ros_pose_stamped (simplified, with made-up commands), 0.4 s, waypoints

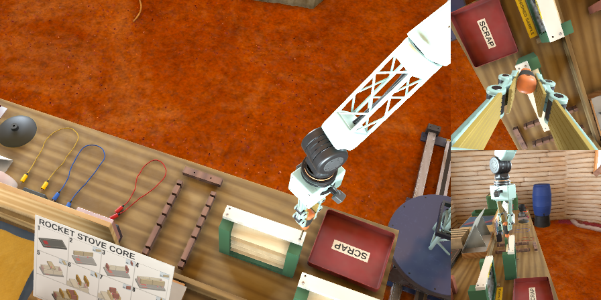R 584 555 383, 0 0 -100, 51 86 0, 29. Base. Camera 539 1312 1822, 20 -51 -84, -93 -36 0
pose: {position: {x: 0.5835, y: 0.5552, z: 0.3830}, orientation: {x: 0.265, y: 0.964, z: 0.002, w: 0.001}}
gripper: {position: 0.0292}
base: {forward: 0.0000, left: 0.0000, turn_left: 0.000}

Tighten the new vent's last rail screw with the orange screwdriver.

pose: {position: {x: 0.5835, y: 0.5552, z: 0.3790}, orientation: {x: 0.558, y: 0.830, z: 0.004, w: 0.001}}
gripper: {position: 0.0233}
base: {forward: 0.0000, left: 0.0004, turn_left: 0.000}
